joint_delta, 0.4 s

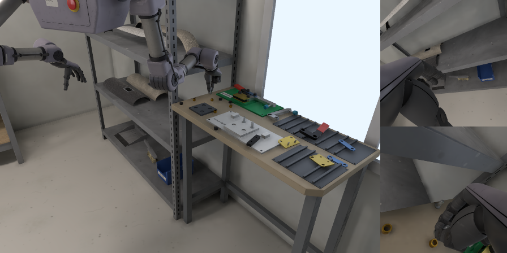R joints 8 2 90 9 -62 -11, 527 -268 56, 0 0 -100, 99 17 0, 0, tips 15 40 123, 21 49 124, 5 56 125, -11 40 59, -27 38 54. L joints -59 14 139 -2 -44 16, 180 300 116, 0 0 -100, -100 0 0, 96, tips 15 12 123, 26 -105 124, 5 -106 125, -16 -106 122, -40 -102 103. Torso joints 629. Base. Camera -802 -764 628, 79 36 -49, 41 -91 0

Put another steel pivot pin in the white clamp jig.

R365568626431507724501t502516493i500494498m500487493r500501498l500501498 L500500500499500501500 B500500500
